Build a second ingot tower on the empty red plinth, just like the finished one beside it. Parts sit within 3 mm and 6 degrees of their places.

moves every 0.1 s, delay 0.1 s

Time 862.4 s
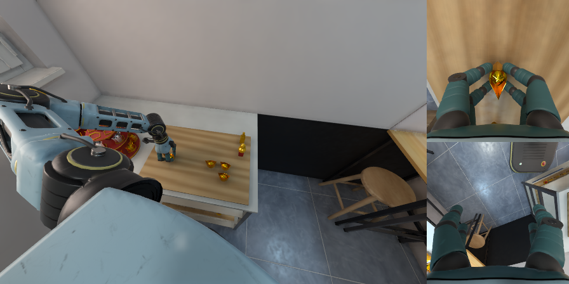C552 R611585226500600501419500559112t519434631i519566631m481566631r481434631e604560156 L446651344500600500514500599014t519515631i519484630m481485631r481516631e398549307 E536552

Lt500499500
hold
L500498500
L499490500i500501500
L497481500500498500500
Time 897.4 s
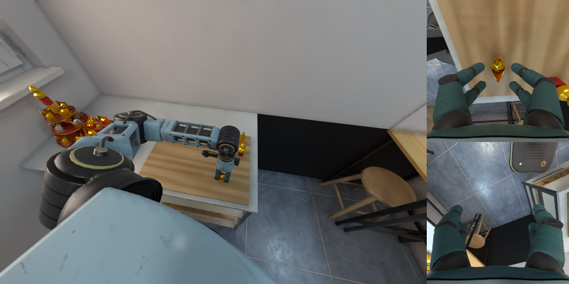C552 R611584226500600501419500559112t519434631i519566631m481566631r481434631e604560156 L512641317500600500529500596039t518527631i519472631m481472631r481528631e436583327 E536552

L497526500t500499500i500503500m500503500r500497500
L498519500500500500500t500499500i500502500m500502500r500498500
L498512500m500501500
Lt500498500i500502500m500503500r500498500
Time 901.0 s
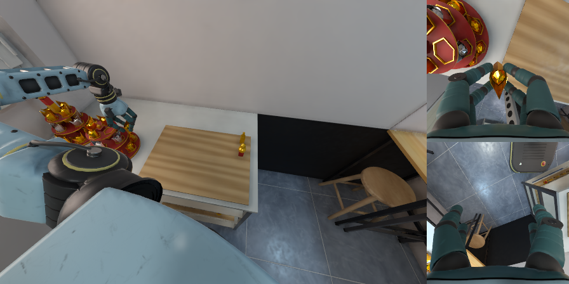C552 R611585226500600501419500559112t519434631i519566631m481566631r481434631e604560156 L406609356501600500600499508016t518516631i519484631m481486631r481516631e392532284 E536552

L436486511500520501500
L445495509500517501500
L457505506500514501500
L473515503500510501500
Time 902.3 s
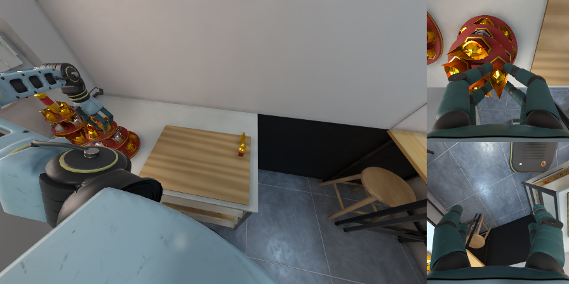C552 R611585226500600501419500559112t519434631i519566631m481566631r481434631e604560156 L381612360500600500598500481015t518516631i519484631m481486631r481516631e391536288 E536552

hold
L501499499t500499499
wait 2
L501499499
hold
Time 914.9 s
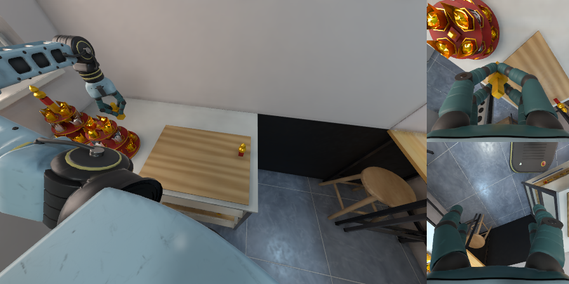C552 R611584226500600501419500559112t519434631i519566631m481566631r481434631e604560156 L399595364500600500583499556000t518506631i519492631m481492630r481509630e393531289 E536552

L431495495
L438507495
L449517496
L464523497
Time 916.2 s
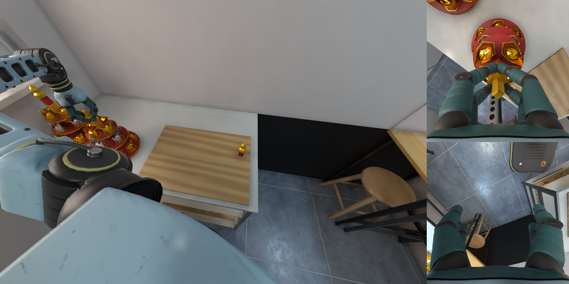C552 R611584226500600501419500559112t519434631i519566631m481566631r481434631e604560156 L371603362500600500583500556000t518506631i519492631m481492630r481509630e393535290 E536552

hold
hold
L501499499
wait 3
L501501499500501500500
L501503500500502500500
L502505500500503500500
L501506500500503500500
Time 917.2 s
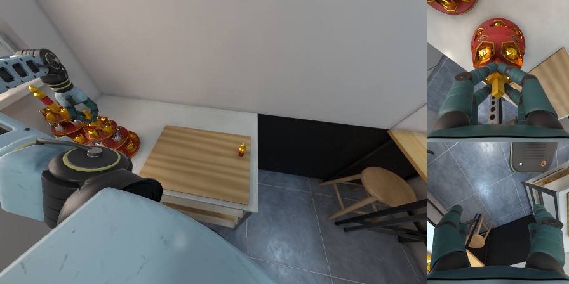C552 R611584226500600501419500559112t519434631i519566631m481566631r481434631e604560156 L371604362500600500584500555000t518506631i519492631m481492630r481509630e393535290 E536552

L501506499
L500506499
L500506499
L500507499
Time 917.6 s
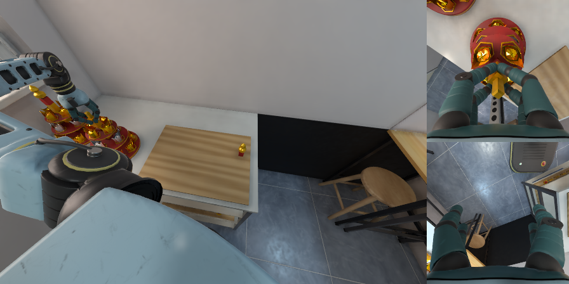C552 R611584226500600501419500559112t519434631i519566631m481566631r481434631e604560156 L371606362500600500585500553000t518506631i519492631m481492630r481509630e393536290 E536552

L501507499
L501507499
L501505499
hold
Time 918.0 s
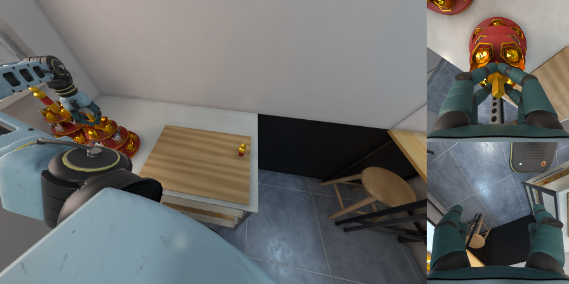C552 R611584226500600501419500559112t519434631i519566631m481566631r481434631e604560156 L371608362500600500585500553000t518506631i519492631m481492630r481509630e393536291 E536552

Lm500503499r500496498
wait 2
Lt500499500i500501500m500501500r500498500
Lt500501500i500501500m500501500r500500501
Lt500502500i500498500m500498500r500502500
Lt500504500i500496500m500496500r500504500
Lt500512500i500489500m500489500r500511500
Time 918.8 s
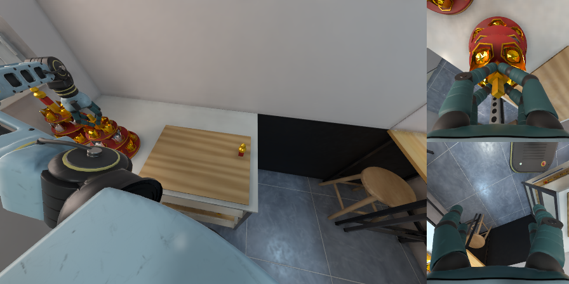C552 R611584226500600501419500559112t519434631i519566631m481566631r481434631e604560156 L371609362500600500585500553000t518508631i519491631m481491631r481510631e392537291 E536552

L500499499t500524500i500477500m500477500r500523500
L500495499i500480500m500481500r500518500
L500489499
L500475499
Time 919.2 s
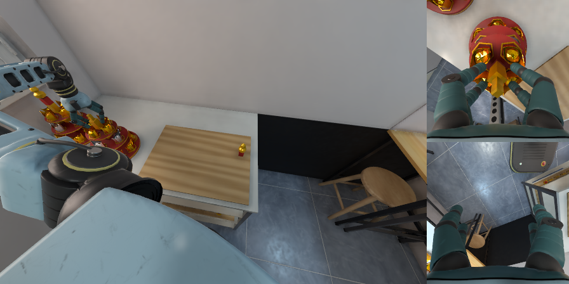C552 R611584226500600501419500559112t519434631i519566631m481566631r481434631e604560156 L371608362500600500585500553042t518530631i519471631m481471631r481529631e393537291 E536552

L501461499
L508453498e500490491
L518453497e499491491
L534461497e500489489
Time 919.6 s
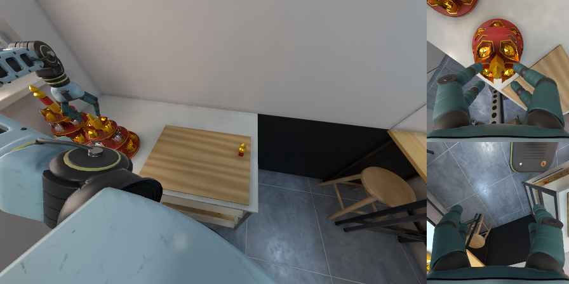C552 R611584226500600500419500559112t519434631i519566631m481566631r481434631e604560156 L372597362500600500585500553048t518532631i519468631m481468631r481532631e393534289 E536552

L547471496
L559488495
L566503494
L570514494
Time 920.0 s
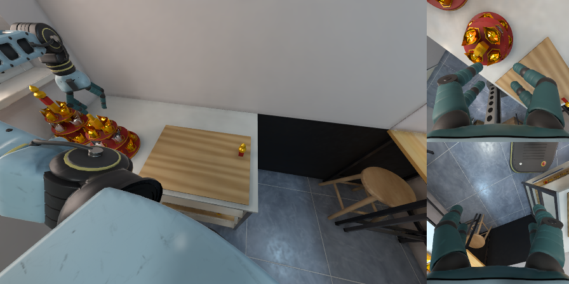C552 R611584226500600500419500559112t519434631i519566631m481566631r481434631e604560156 L387588361499600500585501553048t518532631i519468631m481468631r481532631e393530285 E536552

L572519493500499498500
L573519494
L574518493
L574517493e502509518
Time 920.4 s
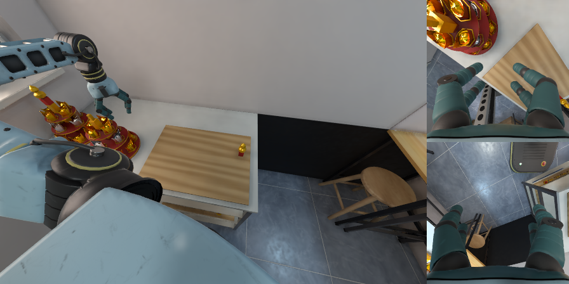C552 R611584226500600500419500559112t519434631i519566631m481566631r481434631e604560156 L410594360499600501584501554048t518532631i519468631m481468631r481532631e393529285 E536552

L574516493
L574516493
L574516493
L574515494500499499500
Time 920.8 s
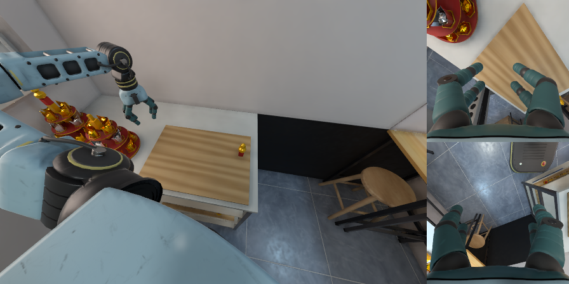C552 R611585226500600501419500559112t519434631i519566631m481566631r481434631e604560156 L437600358499600500584501554048t518532631i519468631m481468631r481532631e395533295 E536552

L573515494
L573515494
L573516493
L573516493
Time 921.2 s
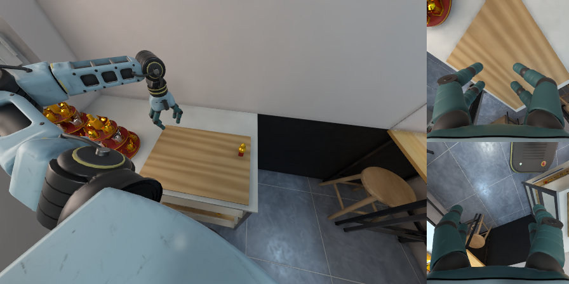C552 R611585226500600501419500559112t519434631i519566631m481566631r481434631e604560156 L457605356499600500584501554048t518532631i519468631m481468631r481532631e398541305 E536552

L573515493
L573515494500499499500
L573515493e555552535
L572515493e560544530
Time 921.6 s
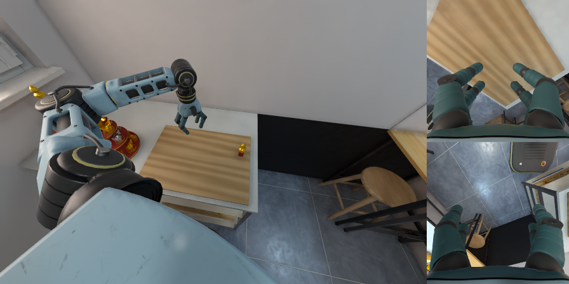C552 R611584226500600501419500559112t519434631i519566631m481566631r481434631e604560156 L481610354500600500584501555048t518532631i519468631m481468631r481532631e410560320 E536552

L573514493e563535525
L572514493
L572515493
L572516493501500499500
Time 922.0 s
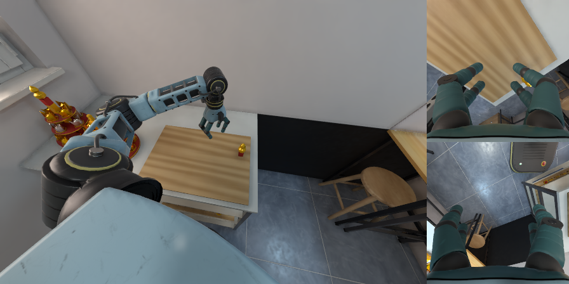C552 R611585226500600501419500559112t519434631i519566631m481566631r481434631e604560156 L504615352499600499583501555048t518532631i519468631m481468631r481532631e431574329 E536552

L571518494
L565519494
L557521495
L541523496
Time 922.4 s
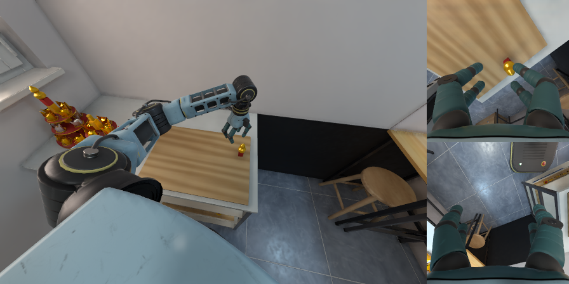C552 R611585226500600501419500559112t519434631i519566631m481566631r481434631e603560156 L527621350499600499583501556048t518532631i519468631m481468631r481532631e452579331 E536552

L526523498501500499500
L512518499
L504513500
hold
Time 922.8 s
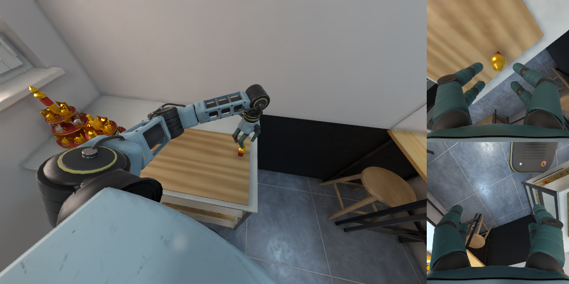C552 R611585226500600501419500559112t519434631i519566631m481566631r481434631e603560156 L536627350499600500583501556048t518532631i519468631m481468631r481532631e463581330 E536552

hold
L498501500
hold
hold
hold
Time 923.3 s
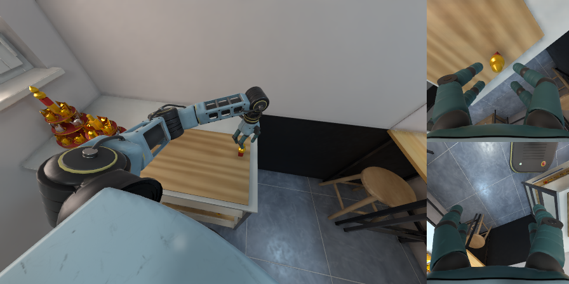C552 R611585226500600501419500559112t519434631i519566631m481566631r481434631e603560156 L536629350500600500583500556048t518532631i519468631m481468631r481532631e463582330 E536552

hold
L497500500
hold
hold
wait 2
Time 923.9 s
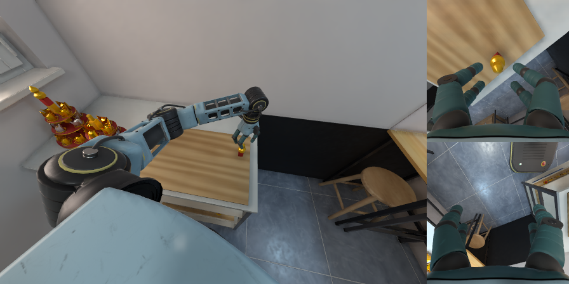C552 R611585226500600501419500559112t519434631i519566631m481566631r481434631e603560156 L536629350500600500583500556048t518532631i519468631m481468631r481532631e462582330 E536552

L498513500t500490500i500510500m500505500r500490500
L498526500
L497535499t500495500i500505500m500505500r500495500
L497535500t500497500i500504500m500505500r500497500
L498529499m500505500r500498500
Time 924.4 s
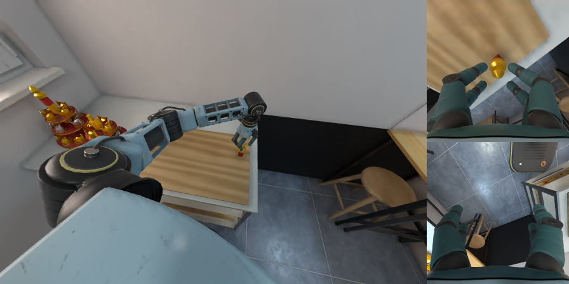C552 R611585226500600501419500559112t519434631i519566631m481566631r481434631e603560156 L536635350500600500583500556032t518524631i519476631m481472631r481524631e462584329 E536552

L498522499t500499500m500502500
L499514499t500495499i500508498m500506498r500493498
L499508500t500499500i500501500m500502500r500499500
L499504500i500499500
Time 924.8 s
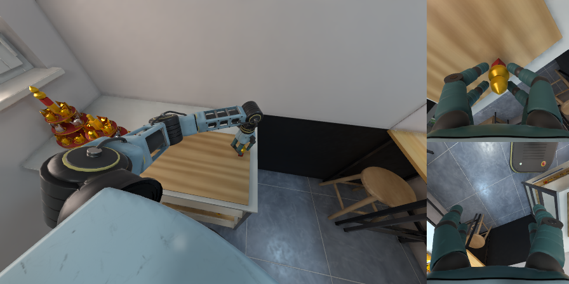C552 R611585226500600501419500559112t519434631i519566631m481566631r481434631e603560156 L535644350500600500583500556026t518522631i519479631m481477631r481521631e462586328 E536552

Lr500503501
Lt500501500
hold
hold
Lt500495500i500505500m500505500r500495500
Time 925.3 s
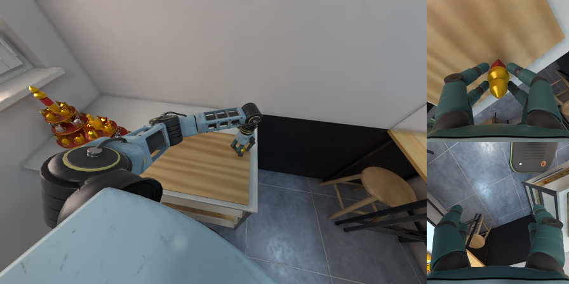C552 R611585226500600501419500559112t519434631i519566631m481566631r481434631e603560156 L535645350500600500583500556027t518522631i519478631m481478631r481522631e462587327 E536552

Lt500496500
Lt500496500m500505500
Lt500495500i500505500m500505500r500495500
Lt500499499i500502499m500502499r500498499
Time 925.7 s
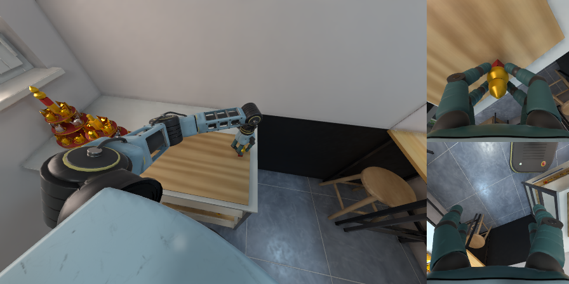C552 R611585226500600501419500559112t519434631i519566631m481566631r481434631e603560156 L535645350500600500583500556019t518518631i519482631m481482631r481518631e462587327 E536552

Lt500498499i500504498m500504498r500496498
L498495500
L497486500i500503499
L490477501m500503499r500497499
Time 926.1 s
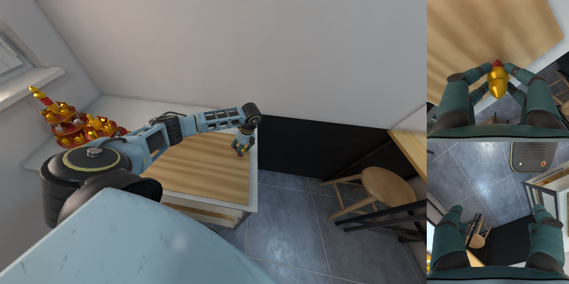C552 R611585226500600501419500559112t519434631i519566631m481566631r481434631e603560156 L535644350500600500583500556018t519517631i519483630m481483631r481517630e462587327 E536552

L476471501
L460469502
L446469503
L436470505
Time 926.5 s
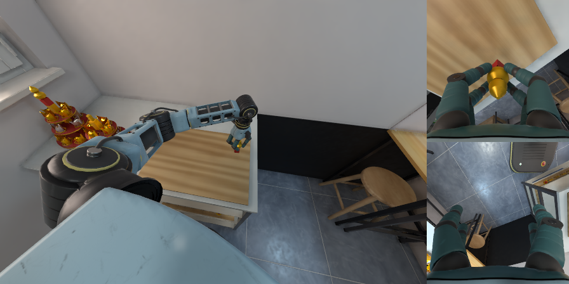C552 R611585226500600501419499559112t519434631i519566631m481566631r481434631e603560156 L527635350501600501583499556018t519517631i519483631m481483631r481517630e455584329 E536552

L431472505
L430473504
L430474504
L429474504
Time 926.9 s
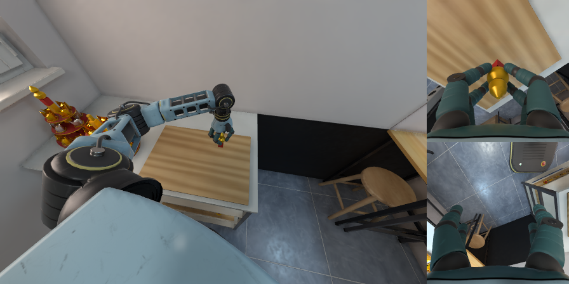C552 R611585226500600501419499559112t519434631i519566631m481566631r481434631e603560156 L506626352501600501583499556018t519517631i519483631m481483631r481517630e436578329 E536552

L429474504
L429474504
L429474504
L429474504
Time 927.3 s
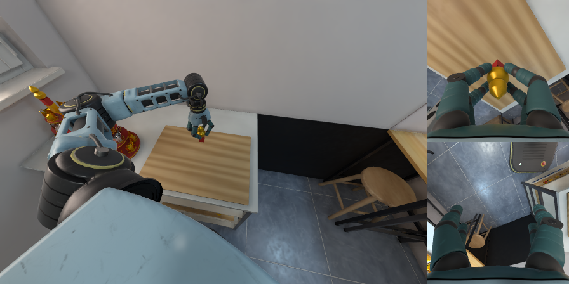C552 R611585226500600501419500559112t519434631i519566631m481566631r481434631e604560156 L484618354501600501583499556018t519517631i519483631m481483631r481517630e416567323 E536552

L429474504
L430473505
L430473504
L430473504
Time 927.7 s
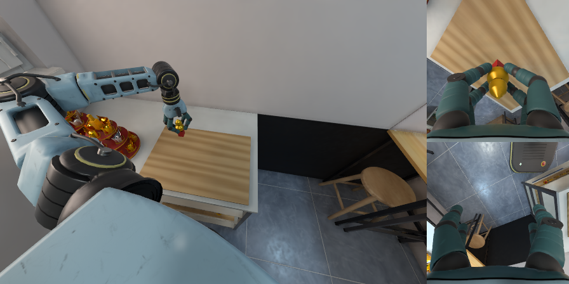C552 R611585226500600501419500559112t519434631i519566631m481566631r481434631e604560156 L462610356501600500583499555018t519517631i519483631m481483631r481517630e402548311 E536552

L430473504
L430474504e488470460
L430474504
L430474504
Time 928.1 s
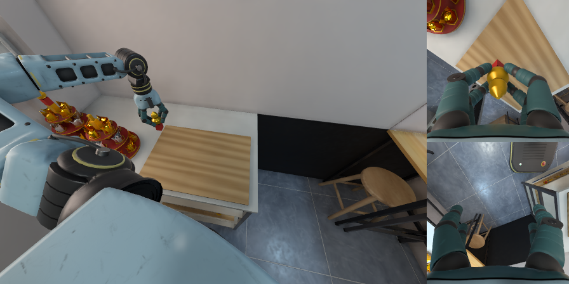C552 R611585226500600501419500559112t519434631i519566631m481566631r481434631e604560156 L439601357501600500583499555018t519517631i519483631m481483631r481517630e396533297 E536552

L430474504
L430474504
L431474503
L431474504500499501500
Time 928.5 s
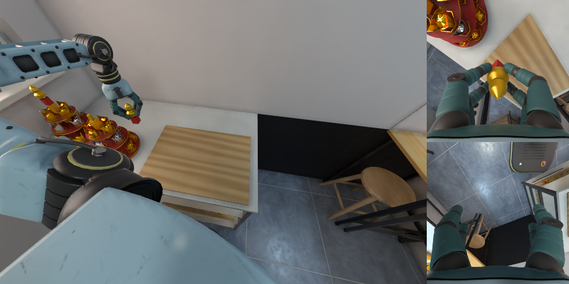C552 R611585226500600501419500559112t519434631i519566631m481566631r481434631e604560156 L417593359501600500583499556018t519517631i519483631m481483631r481517630e394528287 E536552

L431474503
L431474504
L431475504
L433480504
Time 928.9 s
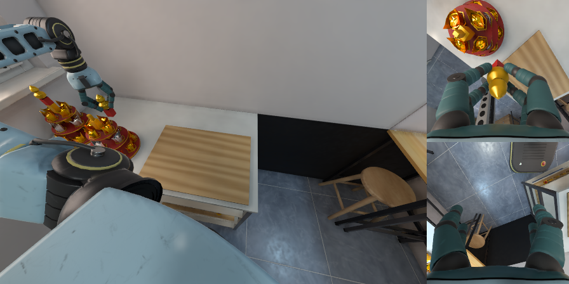C552 R611585226500600501419500559112t519434631i519566631m481566631r481434631e604560156 L391583361501600500583499556018t519517631i519483631m481483631r481517630e394527285 E536552

L437488503e500509513
L448498502
L462508502
L477513501
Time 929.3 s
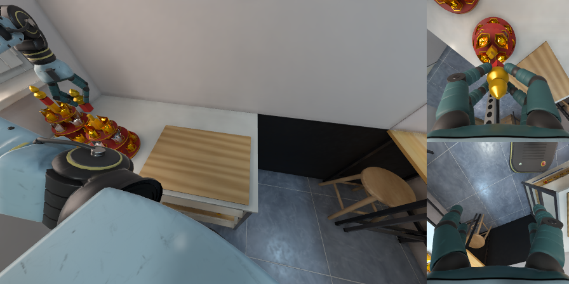C552 R611585226500600501419500559112t519434631i519566631m481566631r481434631e604560156 L375581362502600500583499556018t519517631i519483631m481483631r481517630e394530288 E536552

L489512501
L496508500
hold
hold
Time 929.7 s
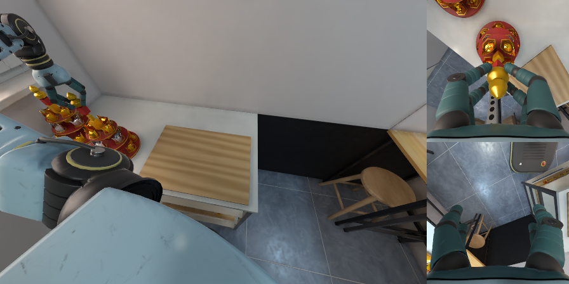C552 R611585226500600501419500559112t519434631i519566631m481566631r481434631e604560156 L370585362501600500583499556018t519517631i519483631m481483631r481517630e394532290 E536552

hold
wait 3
L502499499
hold
hold
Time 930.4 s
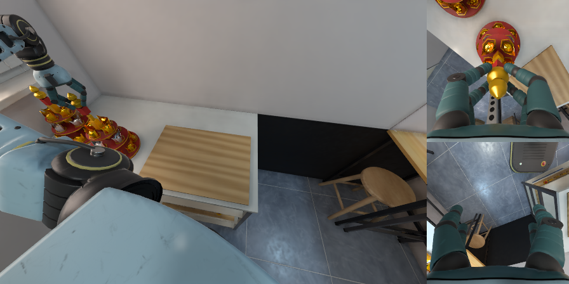C552 R611585226500600501419500559112t519434631i519566631m481566631r481434631e604560156 L371585362500600500583500556018t519517631i519483631m481483631r481517630e394532290 E536552

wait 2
L501500499500501500500
L501502499500503500500
L501504499500504500500
L500506499500504500500
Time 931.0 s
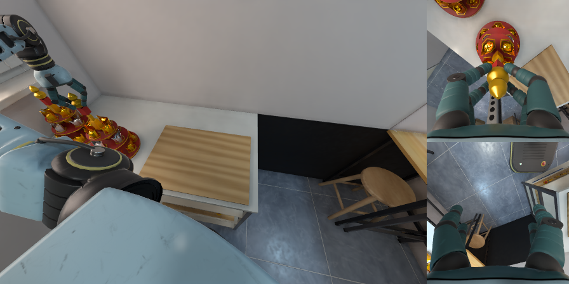C552 R611585226500600501419500559112t519434631i519566631m481566631r481434631e604560156 L371585362500600500583500555018t519517631i519483631m481483631r481517630e393532289 E536552

L500506499500503500500
L500506499
L500506499
L500506499
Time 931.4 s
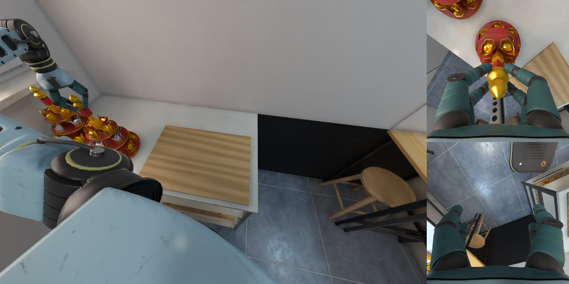C552 R611585226500600501419500559112t519434631i519566631m481566631r481434631e604560156 L371587362500600500585500552018t519517631i519483631m481483631r481517630e393532289 E536552

L500506499
L500506499
L501506500
L501506499
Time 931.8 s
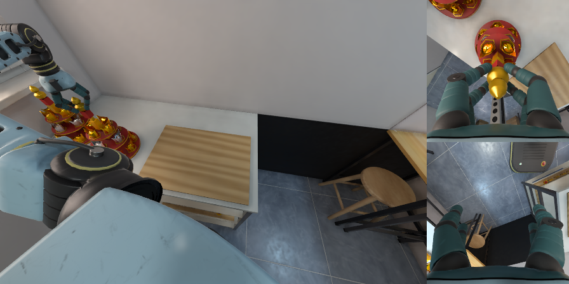C552 R611585226500600501419500559112t519434631i519566631m481566631r481434631e604560156 L371589362500600500585500552018t519517631i519483631m481483631r481517630e393533289 E536552

L501506499
L500505499
L500505499
L500505499
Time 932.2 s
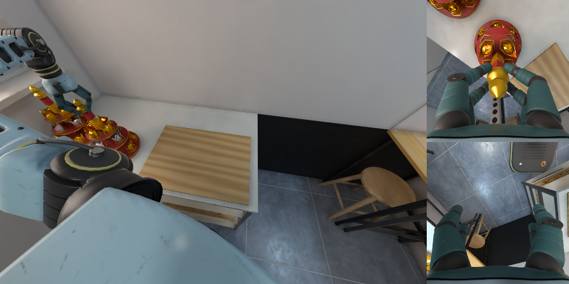C552 R611585226500600501419500559112t519434631i519566631m481566631r481434631e604560156 L371592362500600500585500552018t519517631i519483631m481483631r481517630e393533289 E536552

L500506499
L500506499
L500505499
hold
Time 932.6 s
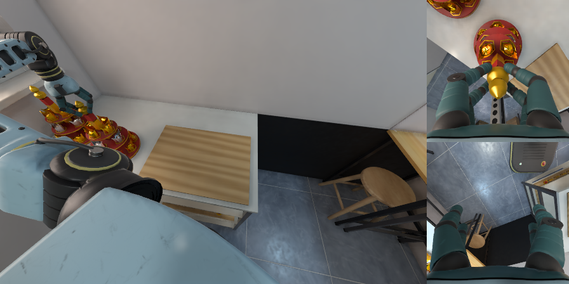C552 R611585226500600501419500559112t519434631i519566631m481566631r481434631e604560156 L371594362500600500585500552018t519517631i519483631m481483631r481517630e393533290 E536552

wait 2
Lm500502500r500498500
Lt500499500i500501500m500501500r500499500
Lt500501500i500499500m500499500r500501500
Lt500504500i500497500m500497500r500503500
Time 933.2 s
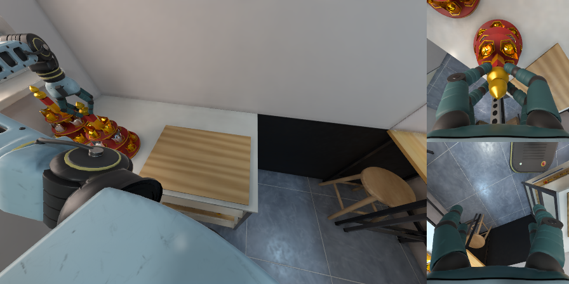C552 R611585226500600501419500559112t519434631i519566631m481566631r481434631e604560156 L371594363500600500585500552018t519517631i519483631m481482631r481518631e393534290 E536552

Lt500506500i500495500m500495500r500505500
Lt500517500i500482500m500482500r500518500
L501496499t500526500i500472500m500473500r500528500
L501490499t500534500i500465500m500465500r500535500
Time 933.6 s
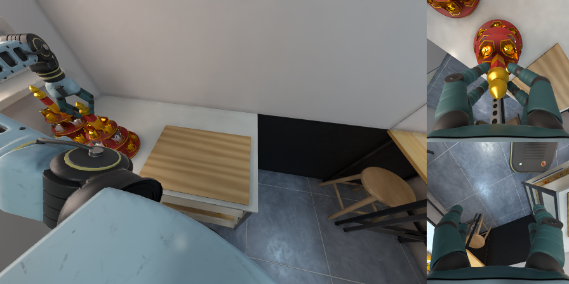C552 R611585226500600501419500559112t519434631i519566631m481566631r481434631e604560156 L371595362500600500585500552041t519530631i519472631m481472631r481528631e393534290 E536552

L504478499t500531500i500467500m500467500r500531500
L508466498r500522499
L521457496t500509499
L535453494m500496499
